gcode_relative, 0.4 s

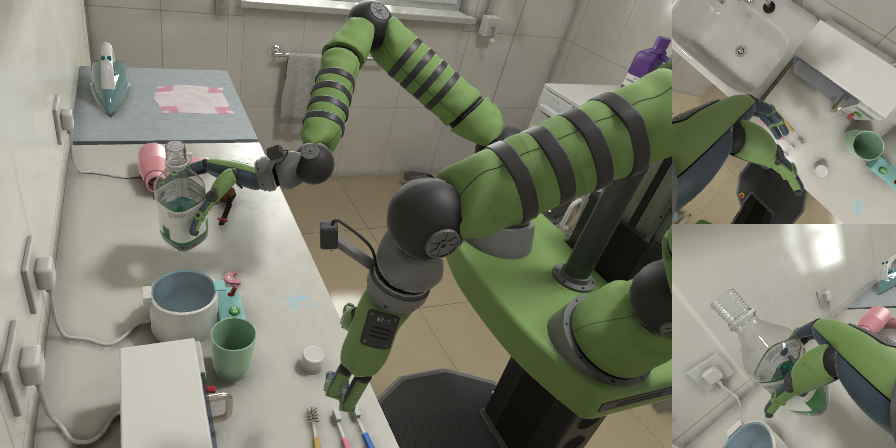R 751 -185 155, 75 38 -54, 54 -83 16, 80, tips 14 -1 147, 23 94 145, 6 94 145. L 588 196 200, -13 -61 -78, -34 -71 62, 73, tips 15 3 145, 23 -85 144, 6 -85 143. Camera 822 614 704, -35 -75 -56, -94 32 15

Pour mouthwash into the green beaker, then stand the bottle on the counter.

T1 G91 G1 X45.5 Y-55.7 Z-9.1 A6.1 B-2.8 C-1.7 S65.0
T2 G91 G1 X0.0 Y-0.5 Z0.1 A0.0 B0.0 C0.0 S72.8
